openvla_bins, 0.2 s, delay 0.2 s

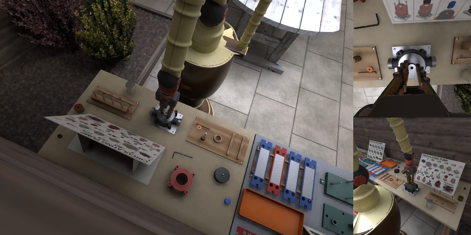R -51 -27 969, -9 42 90, -92 -39 9, 22. Base. Camera 1756, 8 -42 -91

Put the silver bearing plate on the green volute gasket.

128 129 130 128 128 128 24 128 128 128
